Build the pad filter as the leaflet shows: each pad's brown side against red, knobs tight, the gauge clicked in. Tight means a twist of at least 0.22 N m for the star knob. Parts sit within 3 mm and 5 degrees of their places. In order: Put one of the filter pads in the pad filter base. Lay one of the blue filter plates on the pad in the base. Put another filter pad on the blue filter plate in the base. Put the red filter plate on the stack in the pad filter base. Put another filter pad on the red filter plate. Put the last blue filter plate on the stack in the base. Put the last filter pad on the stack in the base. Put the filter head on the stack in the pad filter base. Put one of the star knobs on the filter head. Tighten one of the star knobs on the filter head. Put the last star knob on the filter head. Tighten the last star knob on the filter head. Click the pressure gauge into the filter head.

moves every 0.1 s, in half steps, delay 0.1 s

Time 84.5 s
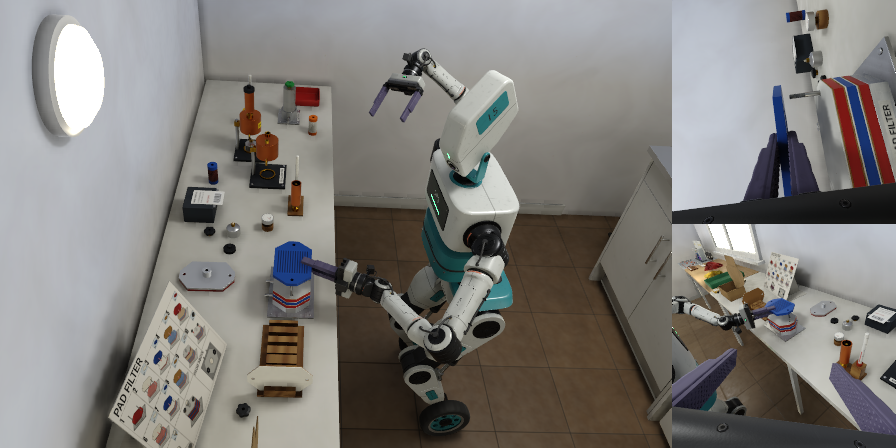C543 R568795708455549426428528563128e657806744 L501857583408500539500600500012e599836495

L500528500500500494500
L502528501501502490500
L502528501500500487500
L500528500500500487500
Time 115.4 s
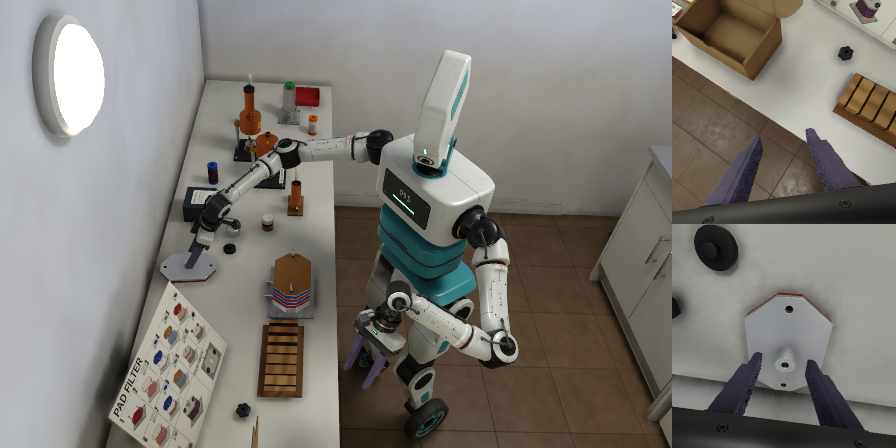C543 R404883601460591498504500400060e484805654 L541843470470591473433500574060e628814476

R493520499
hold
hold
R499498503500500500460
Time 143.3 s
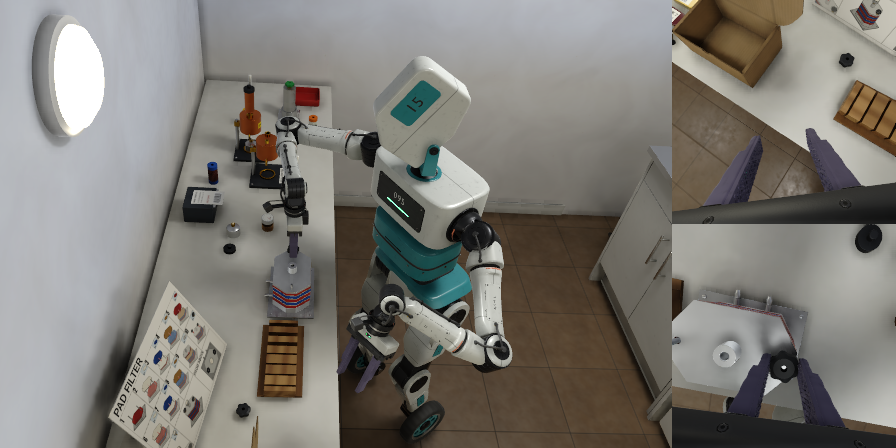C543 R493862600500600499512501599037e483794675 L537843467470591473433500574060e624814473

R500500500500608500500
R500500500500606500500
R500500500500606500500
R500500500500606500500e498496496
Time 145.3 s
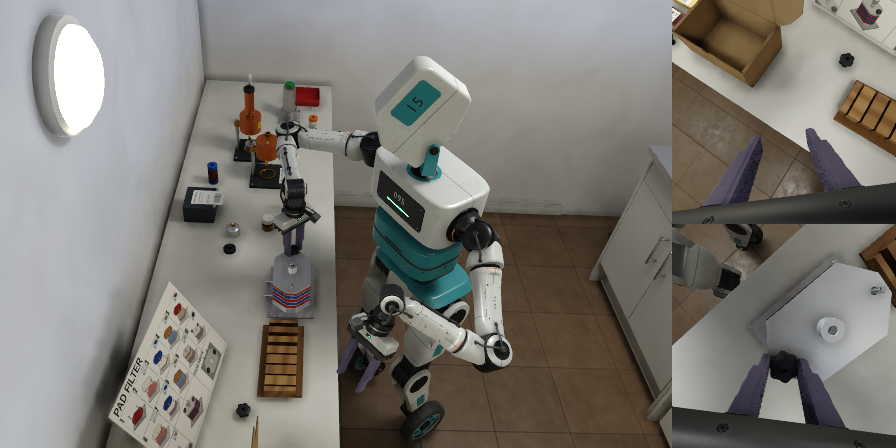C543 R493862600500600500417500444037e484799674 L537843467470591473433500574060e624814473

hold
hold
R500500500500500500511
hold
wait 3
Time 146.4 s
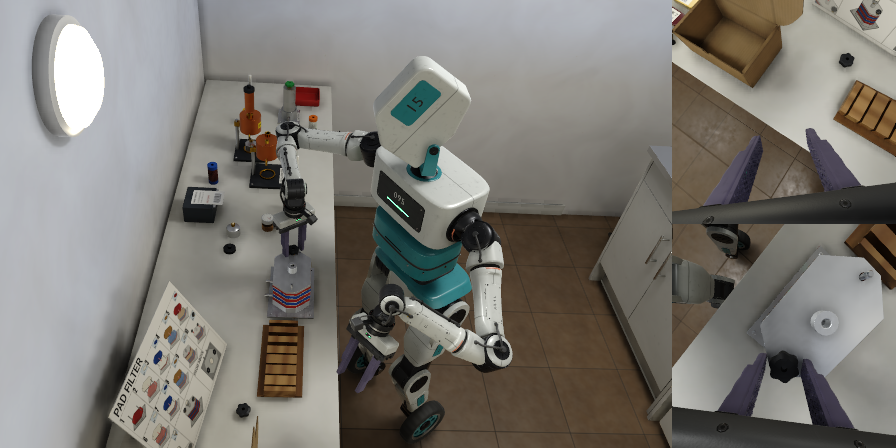C543 R493862600500600500425500434048e484799674 L537843467470591473433500574060e624814473

R500500500500394500500e498490500
R500500500500394500500
R500500500500394500500
R500500500500394500500
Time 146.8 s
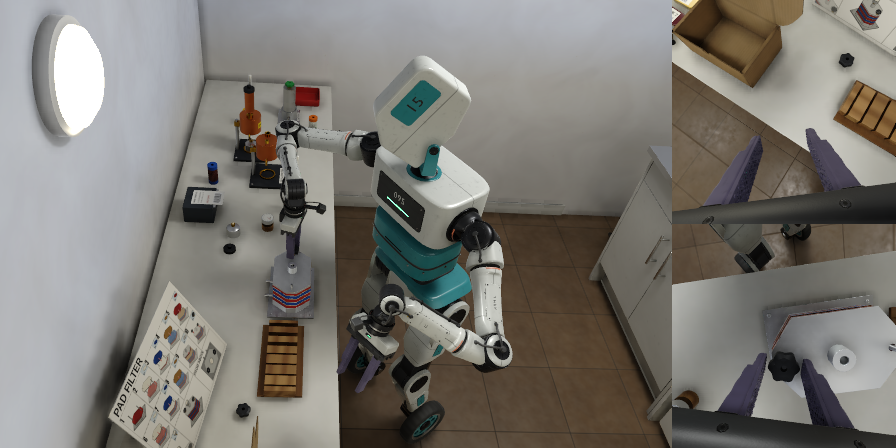C543 R493862600500600500494500400048e483798674 L537843467470591473433500574060e624814473

R500500500500394500500
R500500500500394500500
R500500500500394500500e498488498
R500500500500394500500
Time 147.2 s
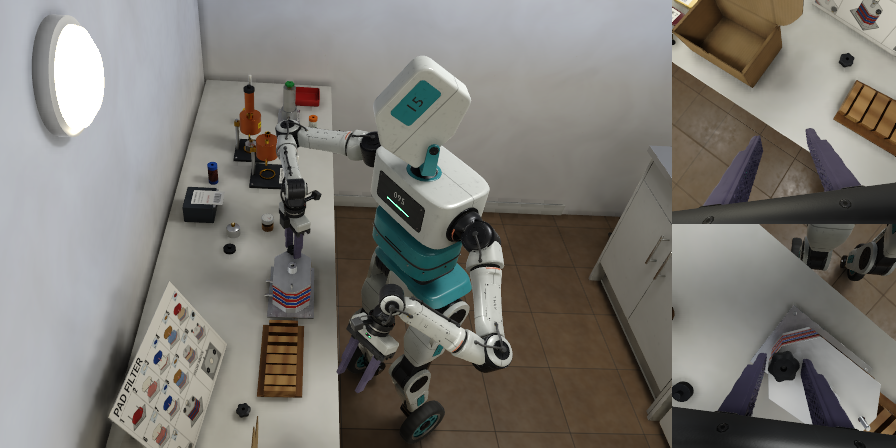C543 R493862600500600500568500426048e483796674 L537843467470591473433500574060e624814473

R500500500500394500500
R500500500500394500500
R500500500500394500500
R500500500500394500500
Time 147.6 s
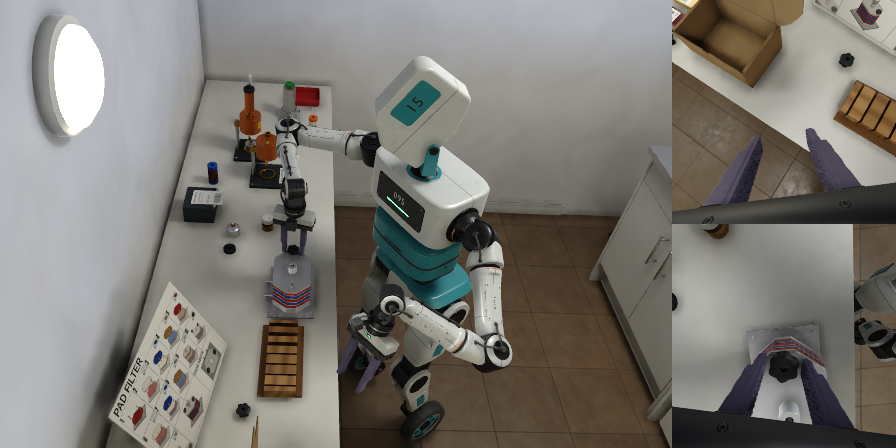C543 R493862600500600500600500508048e483796675 L537843467470591473433500574060e623814473

R500500500500394500500
R500500500500394502500e500494502
R500500500500394502500
R500500500500394500500
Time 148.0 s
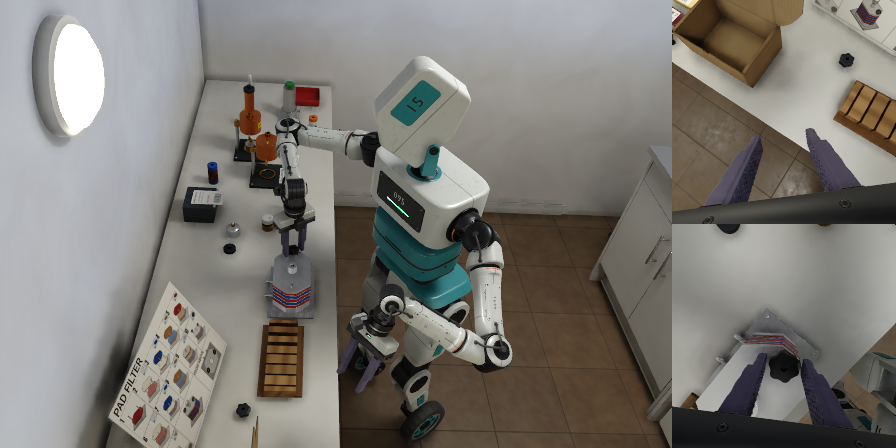C543 R493862600499600500571501570048e483795675 L536843467470591473433500574060e624814473

R500500500500392498500
R500500500500392500500
R500500500498394500500e500490504
R500500500500394500500
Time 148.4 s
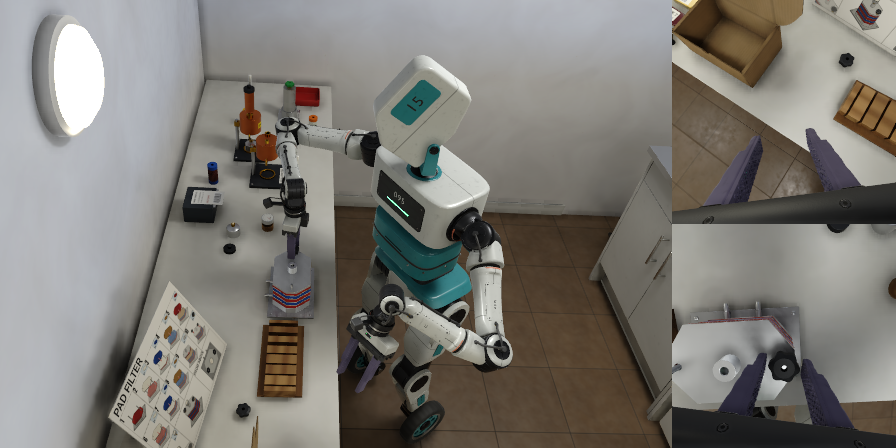C543 R493862600500600500498500600048e483794675 L537843467470591473433500574060e624814473

R500498500500394500500
R500500500500394500500
R500500500498394500500
R500500500500418500500
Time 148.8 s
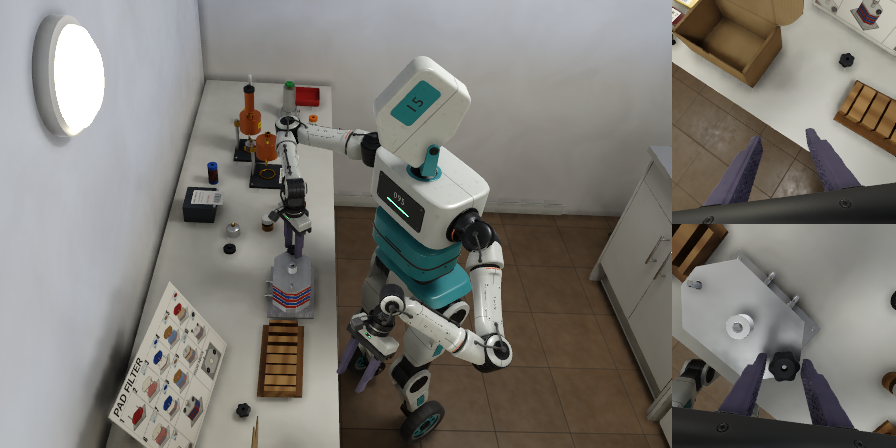C543 R493862600500600500420500560048e483794675 L537843467470591473433500574060e624814473

R500500500500462500500
R500500500500490500500
hold
R500500500500502500460
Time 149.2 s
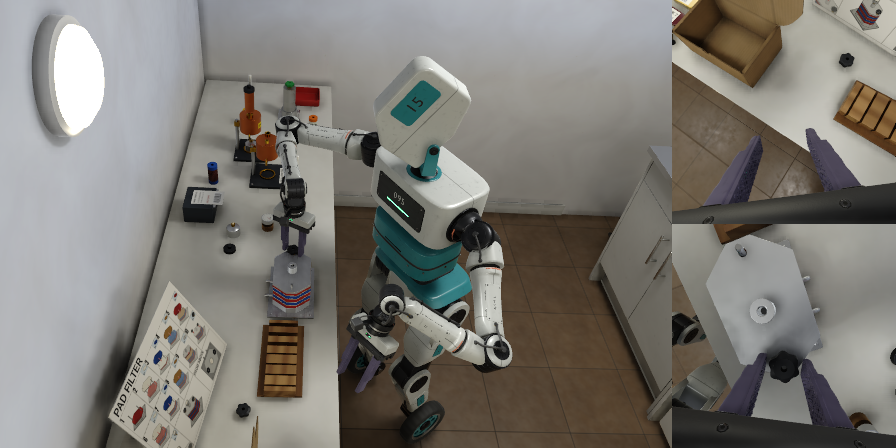C543 R493862600500600500411500545048e483794675 L537843467470591473433500574060e623814473

R500500500500502500460
R500500500500500500460
hold
R500500500500500500463
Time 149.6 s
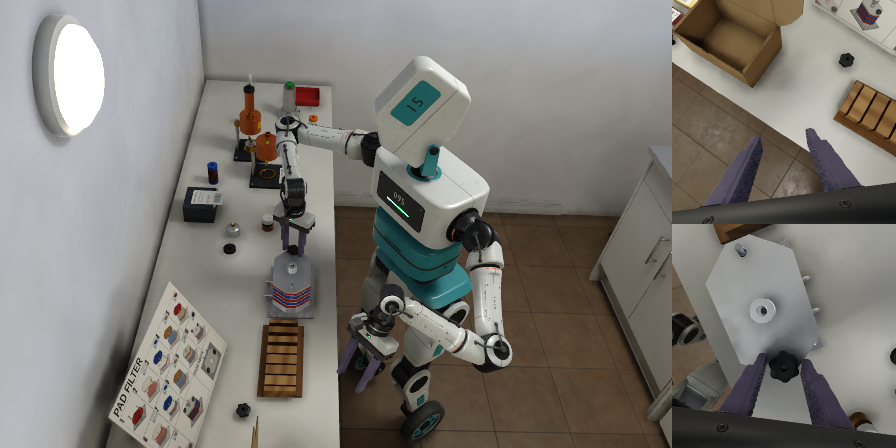C543 R493862600500600500411500545037e483794675 L537843467470591473433500574060e623814473

hold
R500500500500524500500
R500500500500566500500e500498500
R500500500500596500500
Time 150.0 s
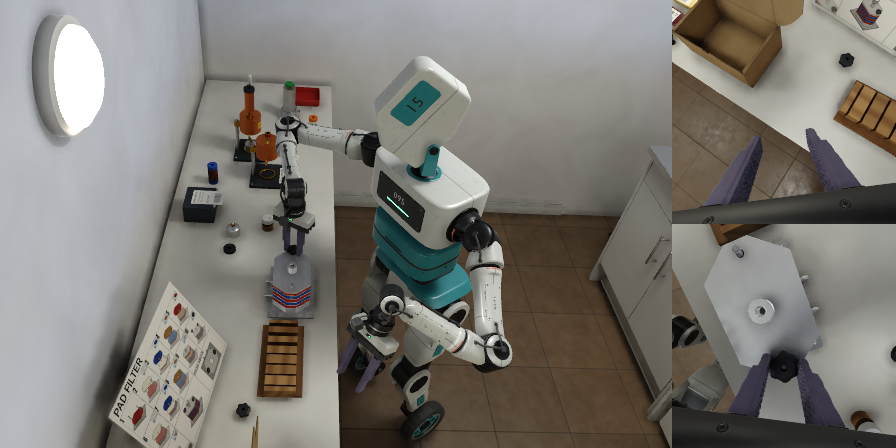C543 R493862600500600500418500557037e483794675 L537843467470591473433500574060e623814473

R500500500500606500500
R500502500500606500500
R500502500500606500500e500498502
R500502500500606500500
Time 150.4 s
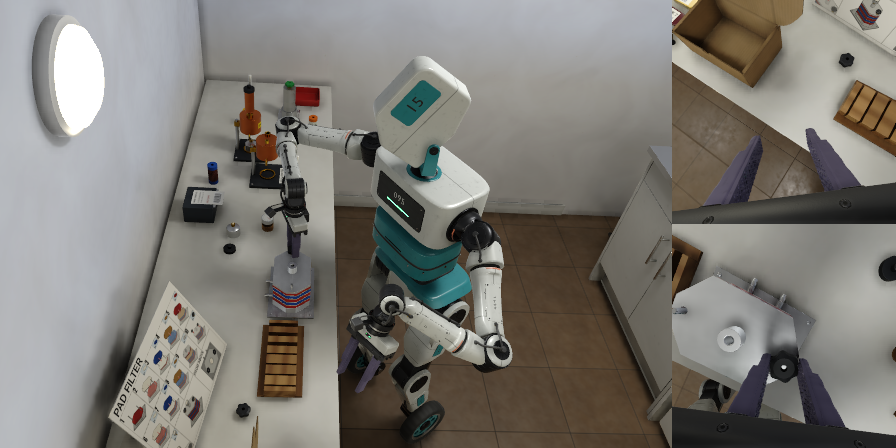C543 R493862600500600500483500599037e483794675 L537843467470591473433500574060e624814473

R500502500500606500500
R500502500500606500500
R500502500500606500500
R500502500500606500500
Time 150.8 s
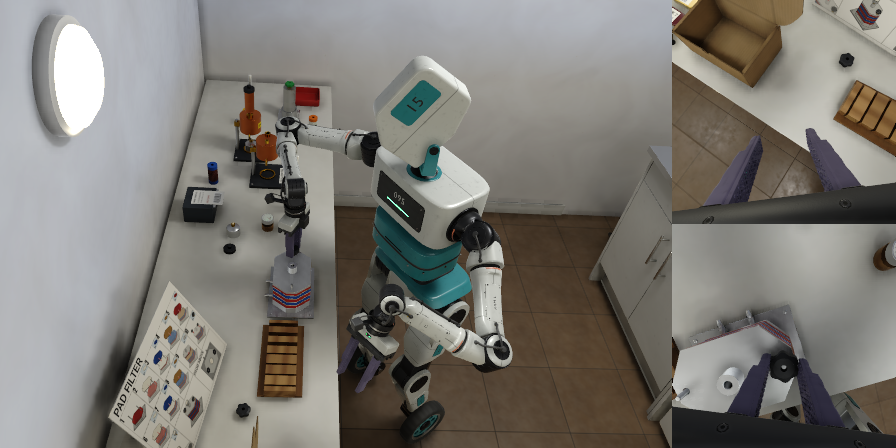C543 R493862600500600500567501574037e483795675 L537843467470591473433500574060e624814473

R500502500500608500500e500502500
R500502500500608500500
R500502500500606500500
R500502500500606500500
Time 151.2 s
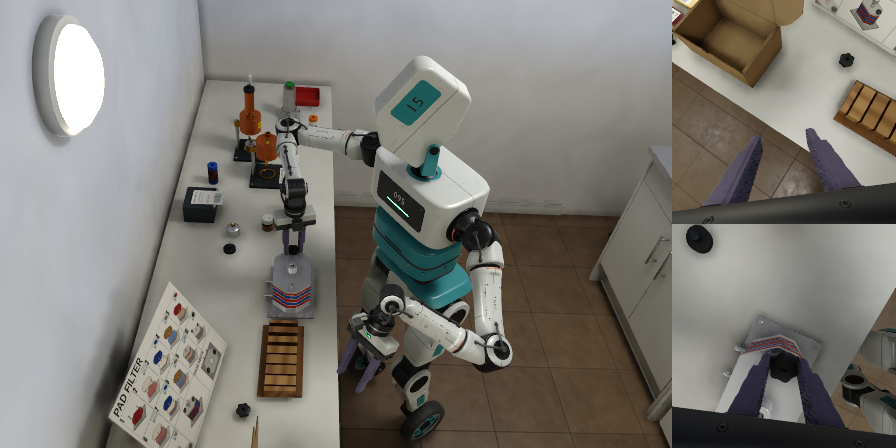C543 R493862600499600500599501513037e483796675 L537843467470591473433500574060e624814473

R500502500500606500500e500502498
R500502500500606500500
R500502500500606500500
R500502500500606500500
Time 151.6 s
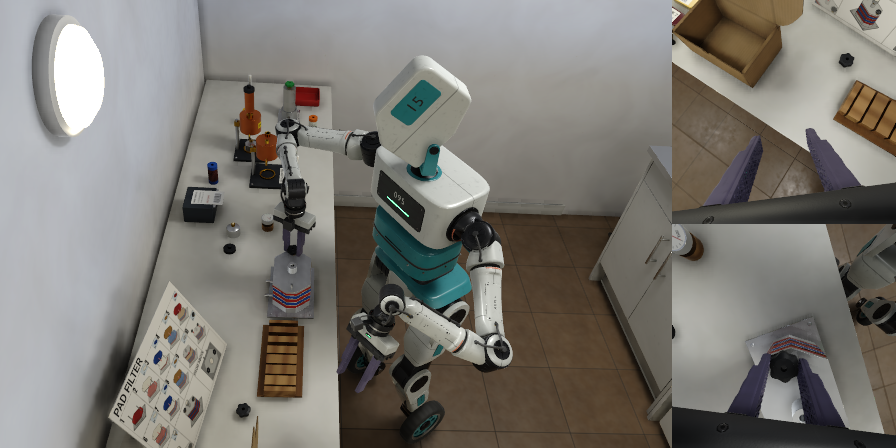C543 R493862600499600500578501437037e483797674 L537843467470591473433500574060e624814473

R500502500500606500500e500502498
R500502500500608500500
R500502500500608500500
R500502500500606500500
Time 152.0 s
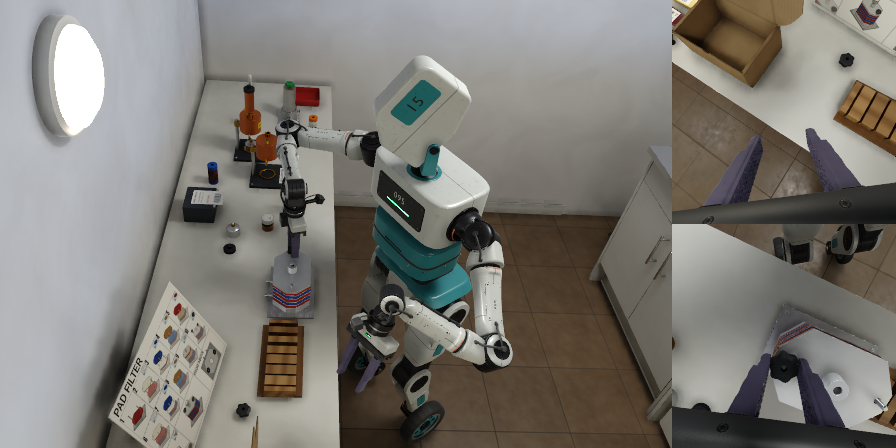C543 R493862600500600500498500400037e484798674 L537843467470591473433500574060e624814473

R500502500500606500500e500502500
R502502500500606500500
R502502500500606500500
R502502500500582500500
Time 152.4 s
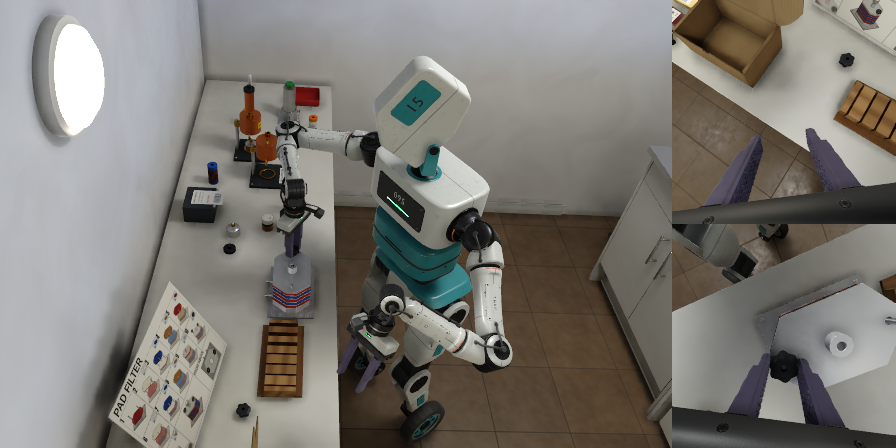C543 R493862600500600500434500425037e484799674 L537843467470591473433500574060e624814473

R500502500500540500500
hold
hold
R500502500500500500511
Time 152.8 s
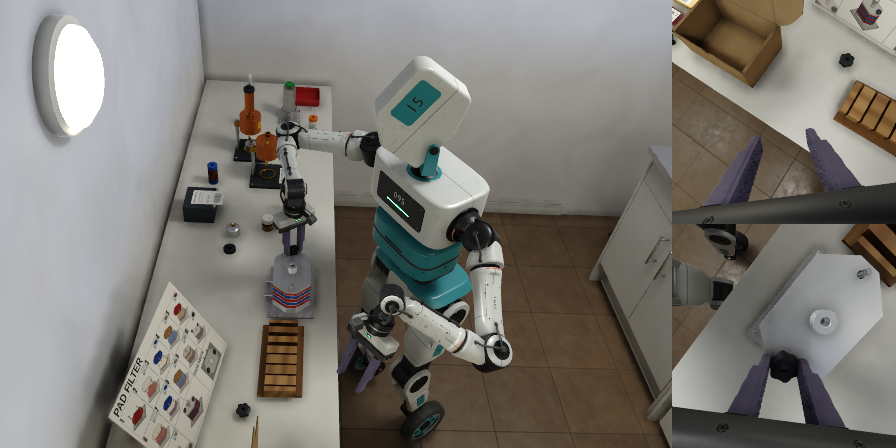C543 R493862600500600500416500446037e484799674 L537843467470591473433500574060e624814473

hold
hold
hold
R500500500500492500500
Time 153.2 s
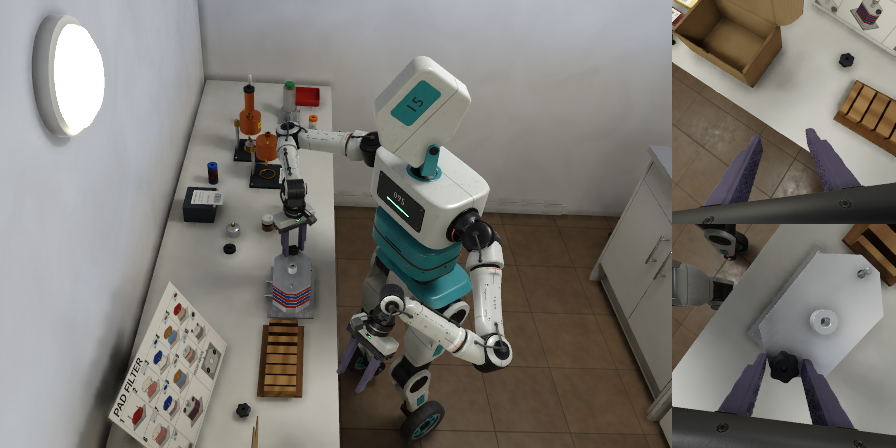C543 R493862600500600500416500446048e484799674 L537843467470591473433500574060e624814473

R500498500500454500500
R500498500500414500500e498490500
R500500500500398500500
R500500500500394500500
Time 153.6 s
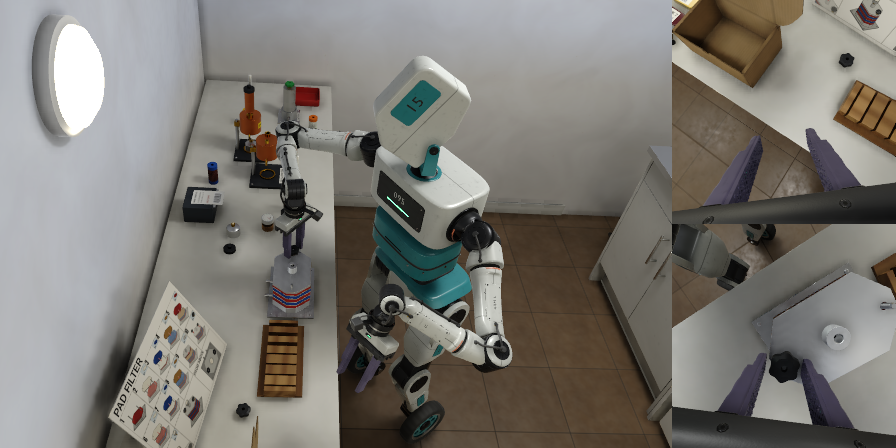C543 R493862600500600500464500407048e484798674 L537843467470591473433500574060e624814473

R500500500500394500500
R500500500500394500500
R500500500500394500500e498490498
R500500500500394500500
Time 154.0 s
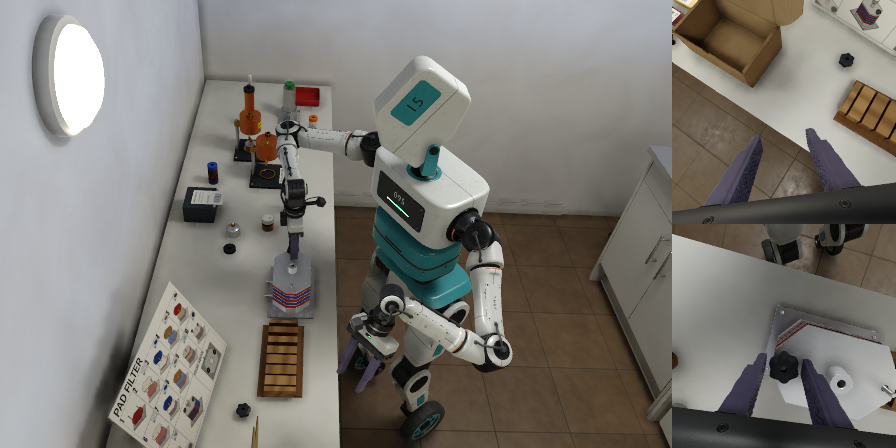C543 R493862600500600500543500410048e483797674 L537843467470591473433500574060e624814473

R500500500500394500500
R500500500500394500500
R500500500500394500500
R500500500500394500500
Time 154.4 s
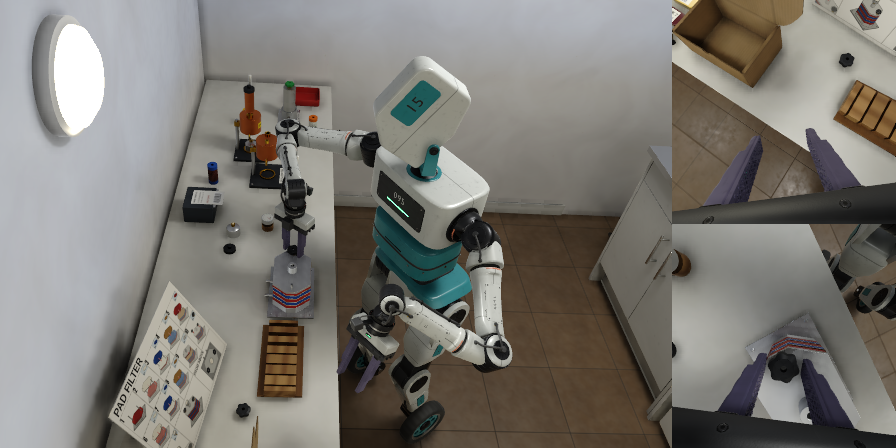C543 R493862600500600500595500468048e483797675 L537843467470591473433500574060e623814473

R500500500500394500500
R500500500500394500500e498488498
R500500500500394500500
R498500500500394500500
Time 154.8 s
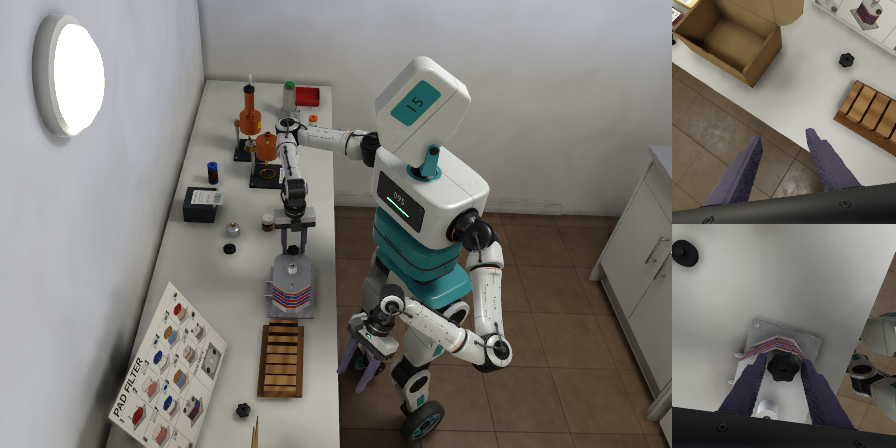C543 R493862600500600500593500537048e483795675 L537843467470591473433500574060e623815473

R500500500500394500500
R500500498500394500500
R500500498500394500500
R500500500498394500500
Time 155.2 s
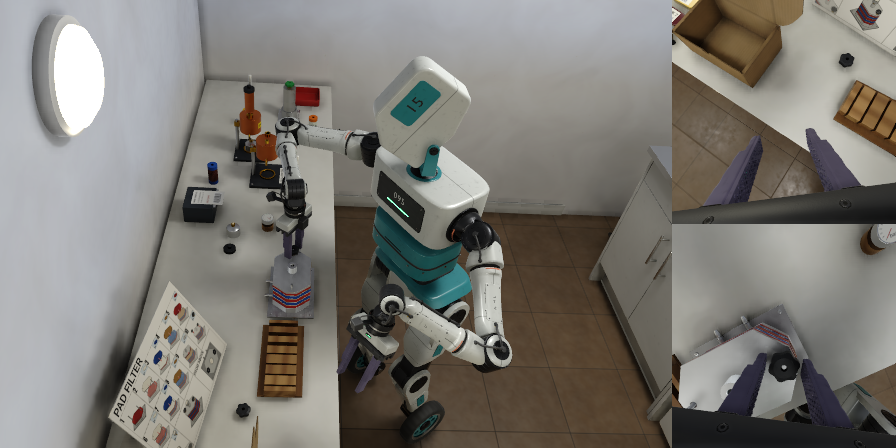C543 R493862600500600500538500593048e483795674 L537843467470591473433500574060e623814473

R500500502498394500500e502492504
R500500500500394500500
R500500500500392500500
R500500500500392500500
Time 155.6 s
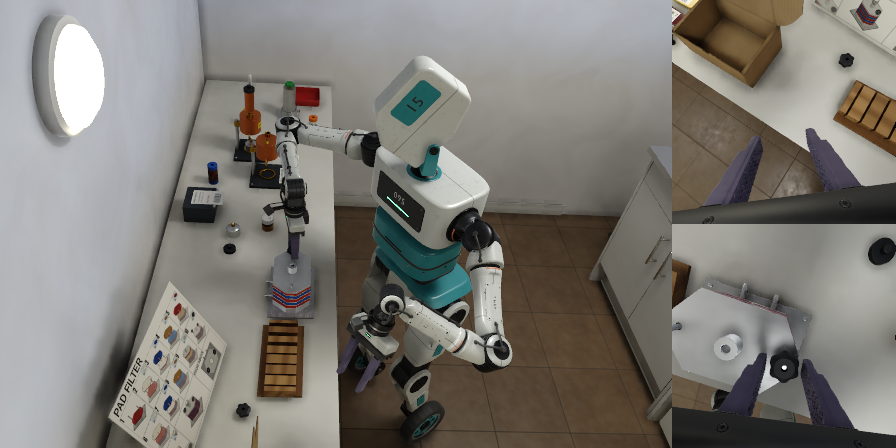C543 R493862600500600500450500586048e483794675 L537843467470591473433500574060e623814473

R500500500500394500500
R500500500500402500500e498490500
R500500500498440500500
R500500500500478500500
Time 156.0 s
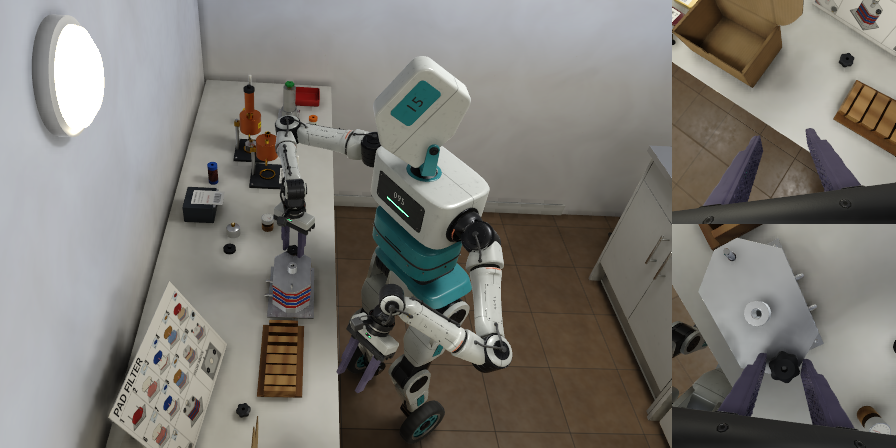C543 R493862600500600500412500547048e483793675 L537843467470591473433500574060e623814473

R500500500500496500500
R500500500500500500460
R500500500500502500460
R500500500500502500460
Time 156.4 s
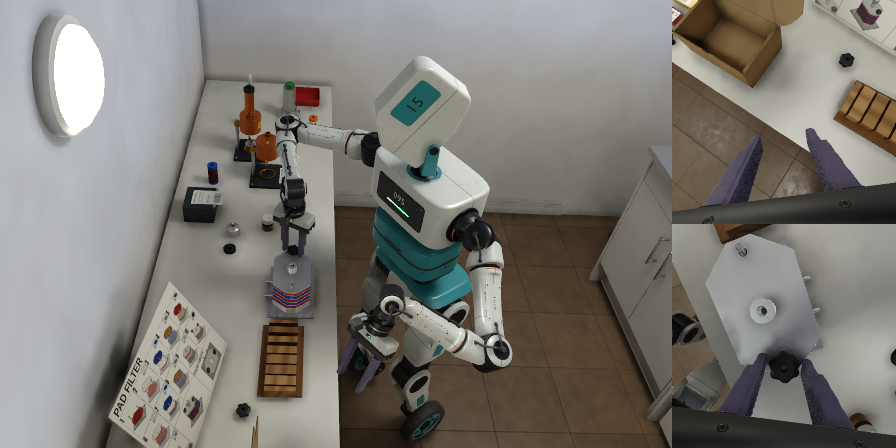C543 R493862600500600500411500545044e483793675 L537843467470591473433500574060e623814473

R500500500500500500460
R502500500500500500490
R502500500500500500490
R502500500500508500490
R500500500500544500500
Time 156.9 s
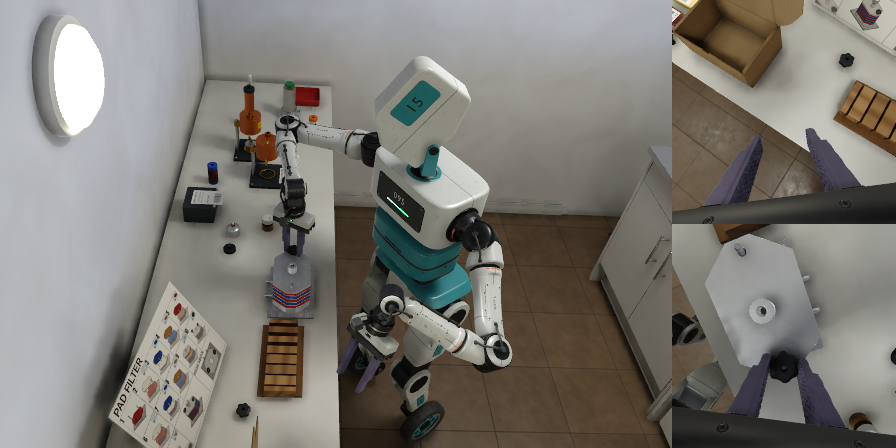C543 R493862600500600500412500547037e483793675 L537843467470591473433500574060e623814473

R500500500500584500500
R500500500500602500500
R500500500500606500500
R500500500500608500500
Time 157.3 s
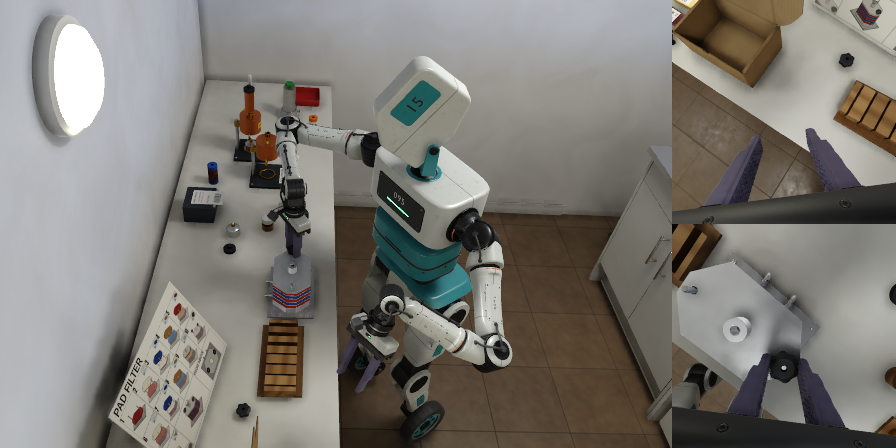C543 R493862600500600500473500596037e483794675 L537843467470591473433500574060e623814473

R500500500500606500500
R500500500500606500500e500498500
R500500500500606500500
R500500500500606500500
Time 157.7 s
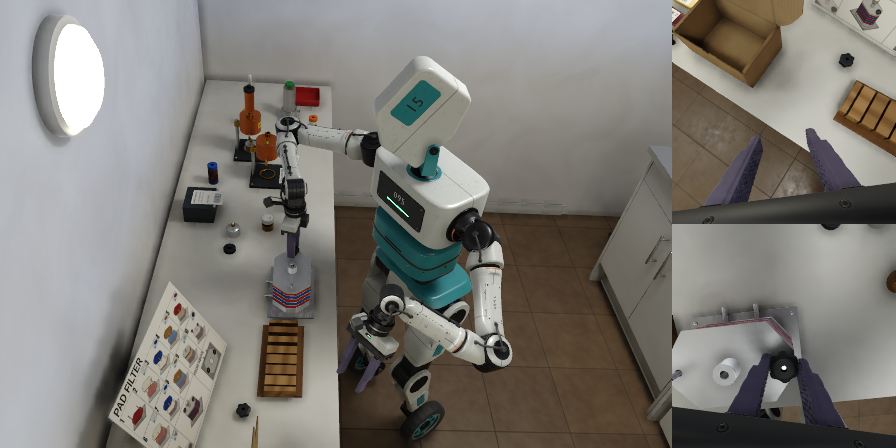C543 R493862600500600500542500591037e483795675 L537843467470591473433500574060e624814473

R500500500500606500500
R500500500500606500500
R500500500500608500500e500502498
R500500500500608500500
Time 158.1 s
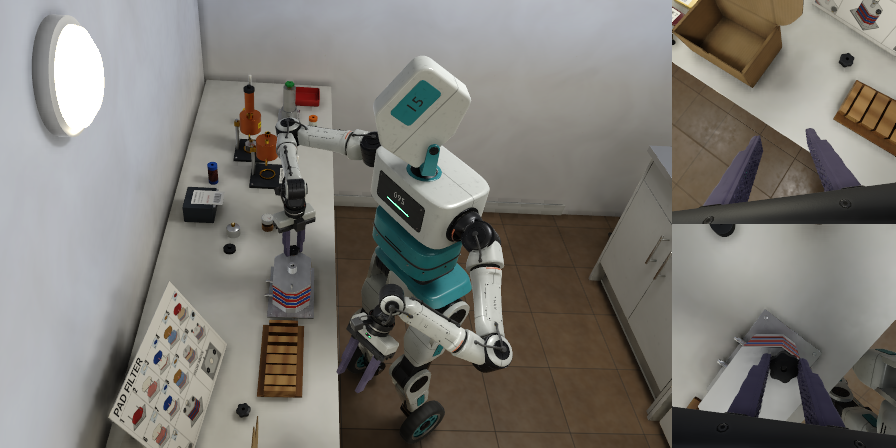C543 R493862600500600500595501532037e483796675 L537843467470591473433500574060e624814473

R500500500500606500500
R500500500500606500500
R500500500500606500500e498498496
R500500500500606500500
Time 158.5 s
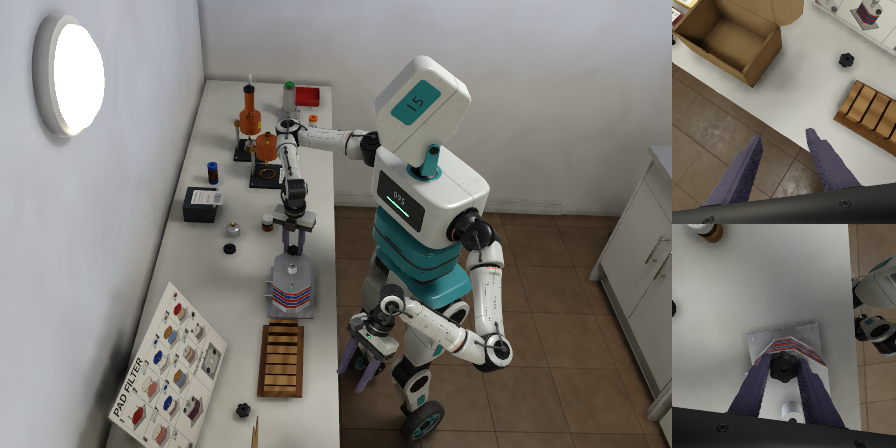C543 R493862600499600500584500446037e483796675 L537843467470591473433500574060e624814473

R500500500500606500500
R500500500500606500500
R500500500500606500500
R500500500500608500500
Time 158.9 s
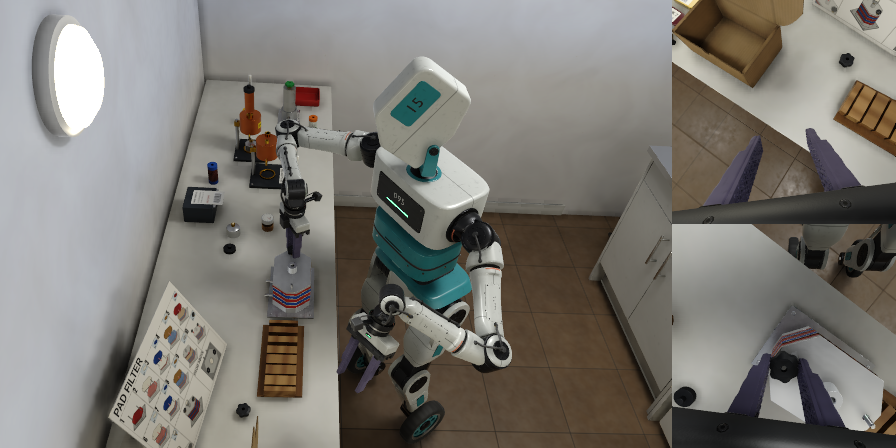C543 R493862600500600500529500404037e483798674 L537843467470591473433500574060e623815473

R500500500500608500500e500500498
R500500500500606500500
R500500500500606500500
R500500500500606500500
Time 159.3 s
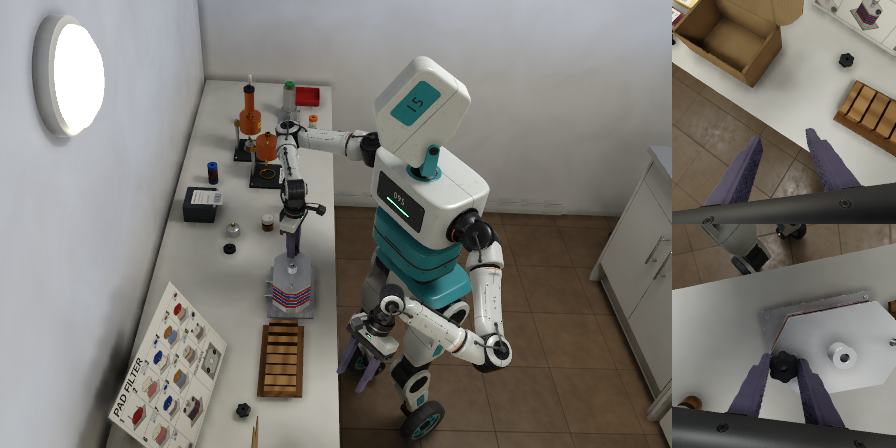C543 R493863600500600500442500418037e484799674 L537843467470591473433500574060e623815473

R500500500500598500500
R500500500500562500500
hold
R500500500500504500500
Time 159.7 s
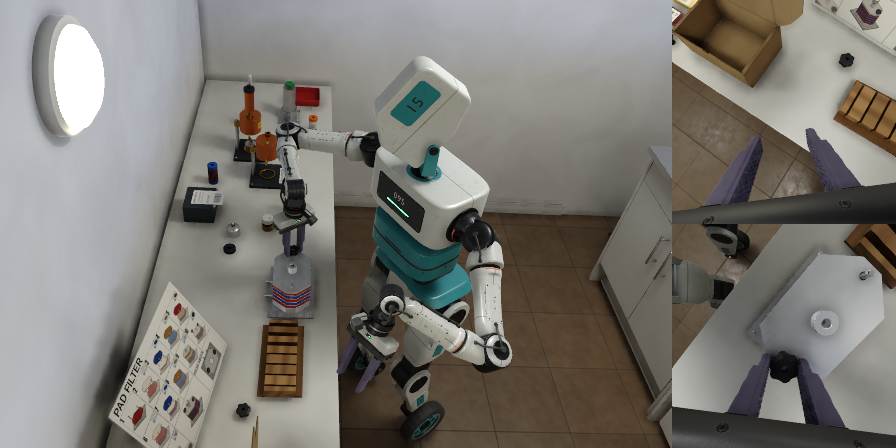C543 R493863600500600500416500445037e484800674 L537843467470591473433500574060e623815473

hold
hold
R500500500500500500511
hold
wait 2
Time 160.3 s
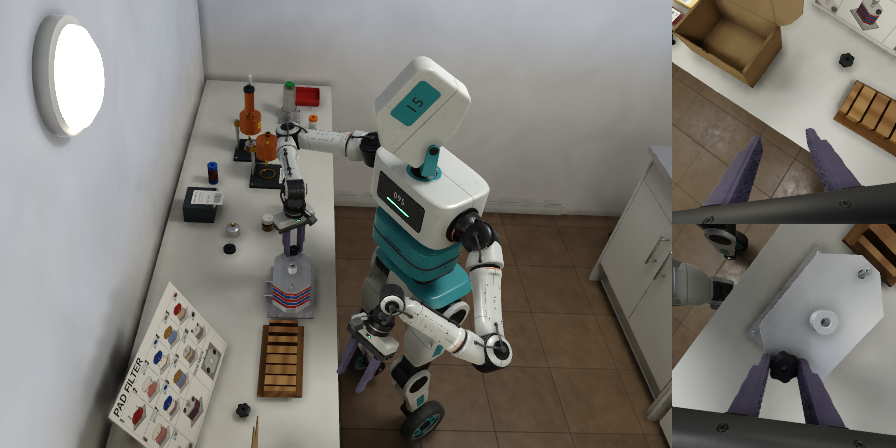C543 R493863600500600500416500446048e484800674 L537843467470591473433500574060e623815473

R500500500500492500500
R500500500500454500500e498490500
R500500500500416500500
R500500500500398500500
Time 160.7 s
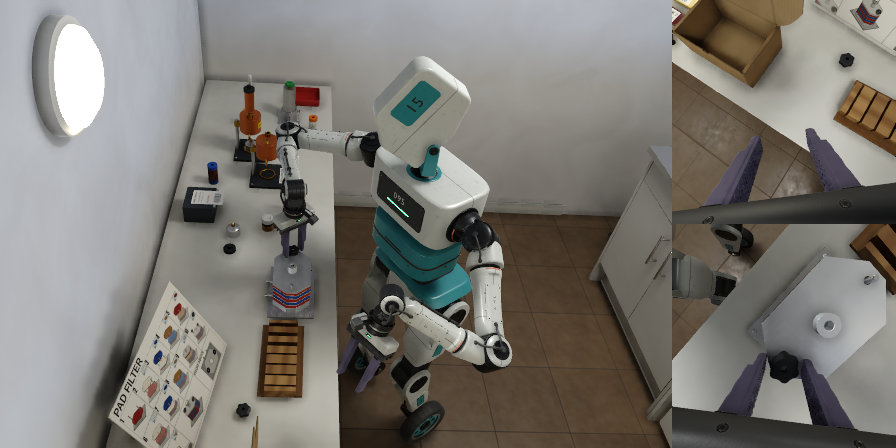C543 R493863600500600500438500421048e484798674 L537843467470591473433500574060e623814473

R500500500500394498500
R500500500500394500500
R500500500500394500500
R500500500500394500500e498490500
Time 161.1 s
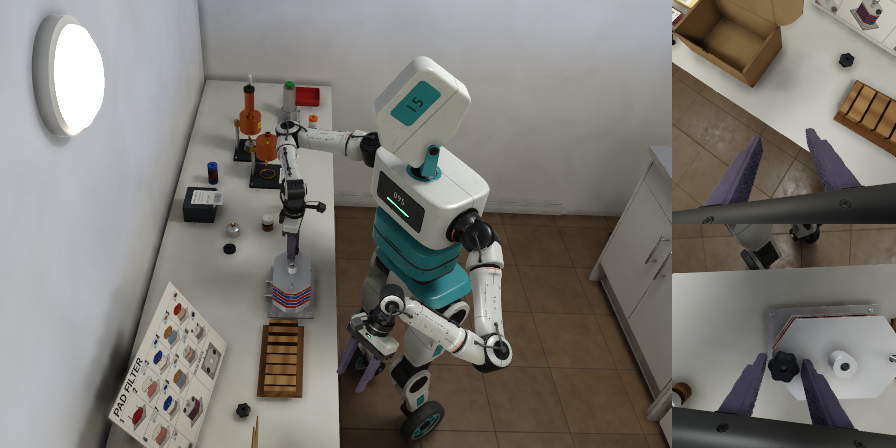C543 R493863600500600500504500400048e484798674 L537843467470591473433500574060e623815473

R500500500500394500500
R500500500500394500500
R500500500500394500500
R500500500500394500500
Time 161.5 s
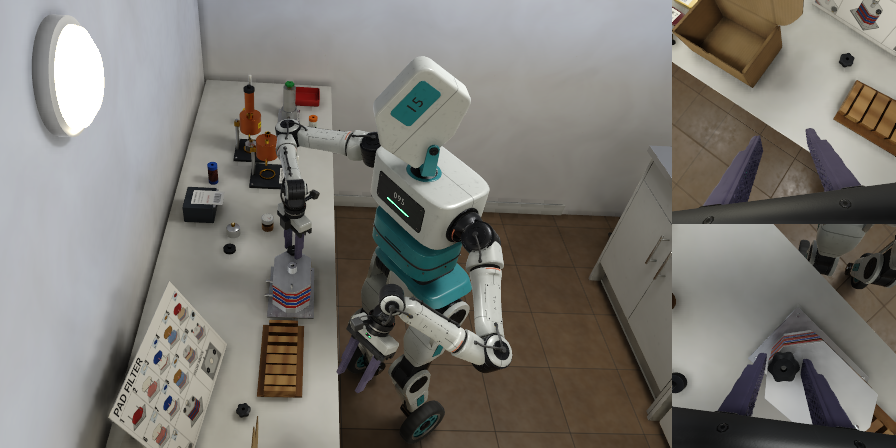C543 R493863600500600500581500441048e483797674 L537843467470591473433500574060e623815473

R500500500500394500500
R500500500500394500500e500494502
R500500500500394500500
R500500500500394500500
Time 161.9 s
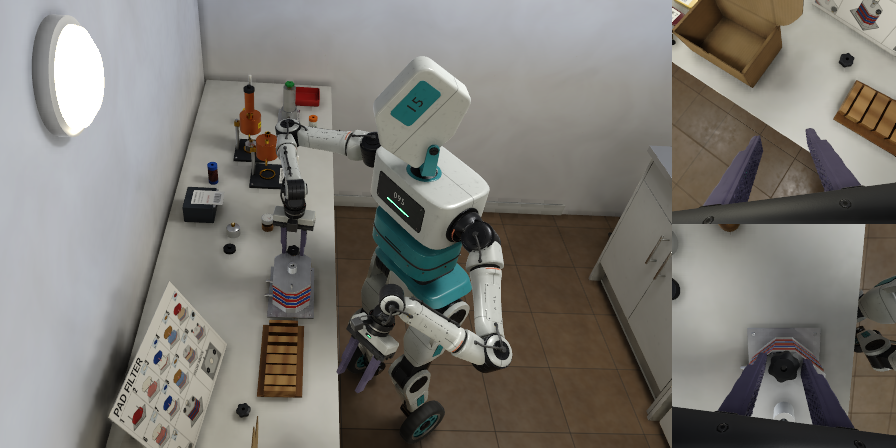C543 R493863600500600500598500518048e483796675 L537843467470591473433500574060e624814473

R500500500500394500500
R500500500500394500500e498490502
R500500500500394500500
R500500500498394500500
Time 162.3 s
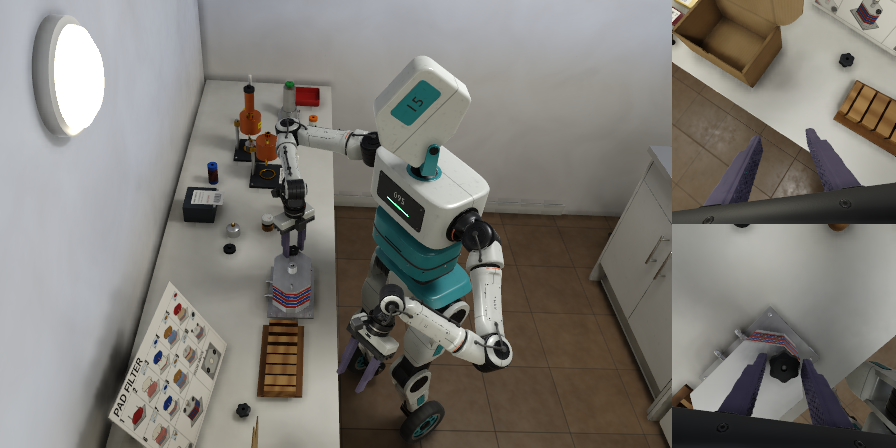C543 R493863600500600500555500583048e483795675 L537843467470591473433500574060e623815473

R500500500498394500500
R500500500500394500500
R500500500500392500500
R500500500500392500500e498490500
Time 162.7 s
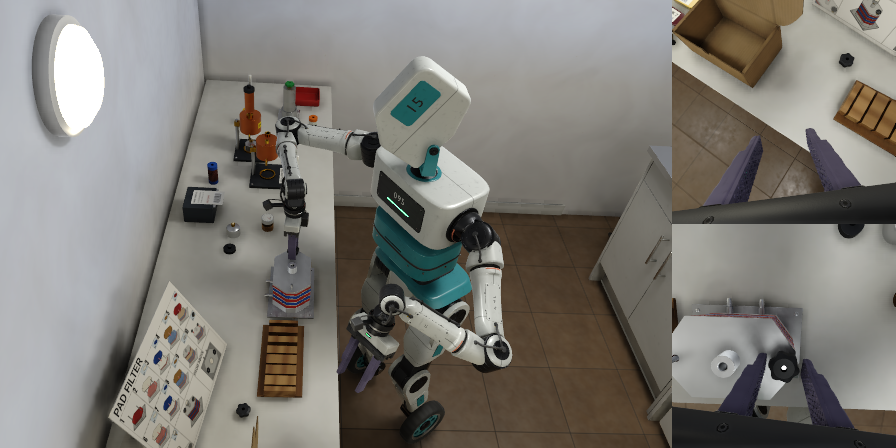C543 R493863600500600500488500599048e483795675 L537843467470591473433500574060e623815473

R500500500500394500500
R500500500498394500500
R500500500498402500500
R500500500500440500500
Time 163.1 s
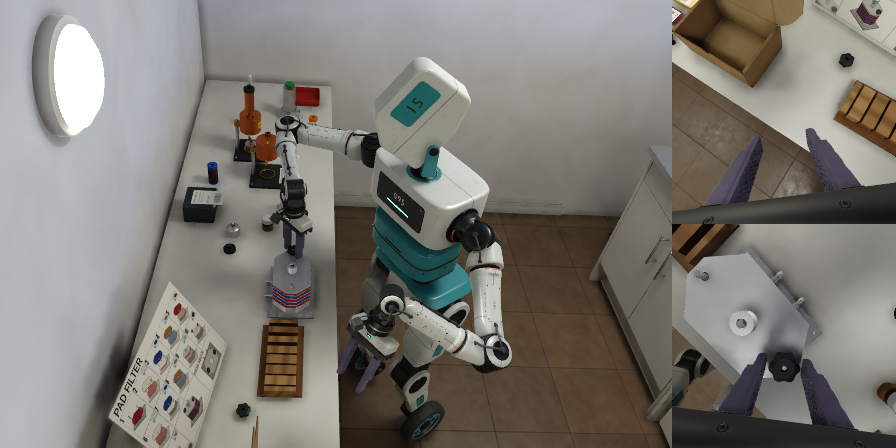C543 R493863600501600500420501560048e483794675 L537843467470591473433500574060e623815473

R500500500500478500500
R500500500
R500500500500500500460
R500500500500502500460
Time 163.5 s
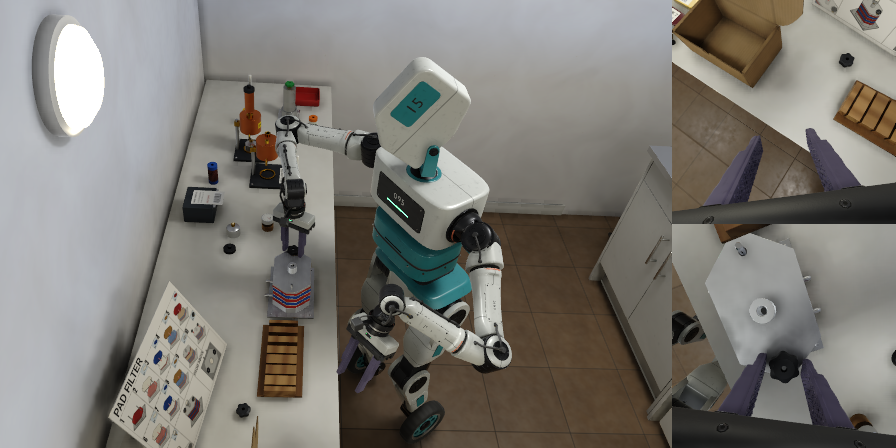C543 R493863600501600500411501545048e483794675 L537843467470591473433500574060e623815473

R500500500500502500460
hold
R500500500500500500460
R502500500500500500490
